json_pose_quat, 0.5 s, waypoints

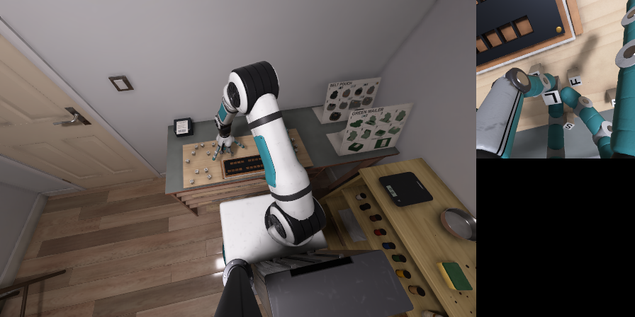R 557 151 921, 0 0 -100, 96 28 0, 13, tips 0 -14 146, 99 -32 141, 8 11 146, -9 14 147, -98 -32 141. Base. Head -10 60. Camera 9 177 1747, 49 -9 -87, -17 -98 0
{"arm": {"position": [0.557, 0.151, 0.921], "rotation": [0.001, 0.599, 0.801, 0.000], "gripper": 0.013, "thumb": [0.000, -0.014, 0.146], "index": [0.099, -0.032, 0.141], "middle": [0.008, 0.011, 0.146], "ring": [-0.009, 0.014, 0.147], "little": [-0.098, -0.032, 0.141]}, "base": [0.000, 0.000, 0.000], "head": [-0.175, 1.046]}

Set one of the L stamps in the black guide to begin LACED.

{"arm": {"position": [0.497, 0.033, 0.918], "rotation": [0.002, 0.553, 0.833, -0.001], "gripper": 0.001, "thumb": [0.000, -0.005, 0.141], "index": [0.095, -0.031, 0.142], "middle": [0.004, 0.005, 0.143], "ring": [-0.004, 0.004, 0.142], "little": [-0.093, -0.030, 0.144]}, "head": [-0.177, 1.046]}
